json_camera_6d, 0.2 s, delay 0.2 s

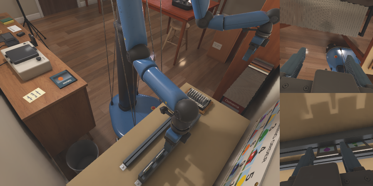R 136 207 694, -5 68 73, -69 50 -52, 62. L 642 -224 984, -5 68 73, -69 50 -52, 94. Base. Camera 739, 5 -68 -73
{"right": {"position": [0.136, 0.207, 0.694], "rotation": [0.720, 0.535, -0.443, -0.692, 0.504, -0.516], "gripper": 0.062}, "left": {"position": [0.642, -0.224, 0.984], "rotation": [0.717, 0.537, -0.444, -0.695, 0.501, -0.516], "gripper": 0.094}, "base": [0.000, 0.000, 0.000]}

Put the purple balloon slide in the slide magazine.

{"right": {"position": [0.136, 0.210, 0.697], "rotation": [0.720, 0.534, -0.444, -0.692, 0.504, -0.516], "gripper": 0.047}, "left": {"position": [0.642, -0.224, 0.984], "rotation": [0.717, 0.537, -0.444, -0.695, 0.501, -0.516], "gripper": 0.094}, "base": [0.000, 0.000, 0.000]}
